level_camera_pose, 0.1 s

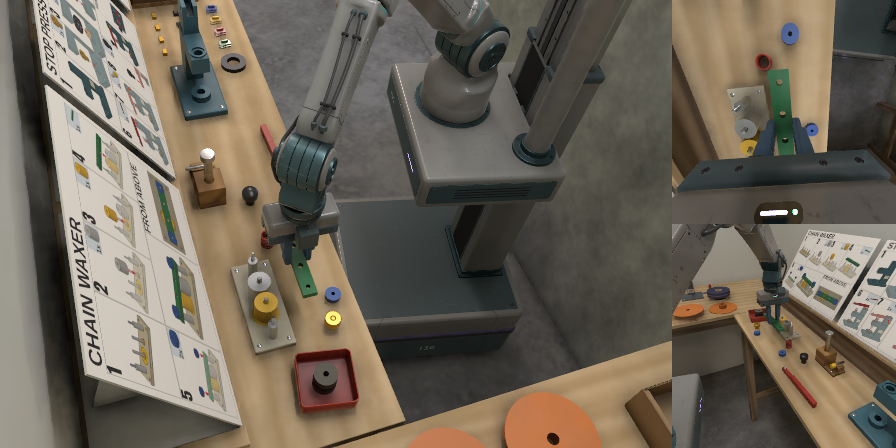R 29 912 624, 0 100 0, 95 0 32, 23. Camera 996, 8 79 60, 99 -10 0
R507728406500600500595500532023

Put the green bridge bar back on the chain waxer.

R502724400500600500594500533001
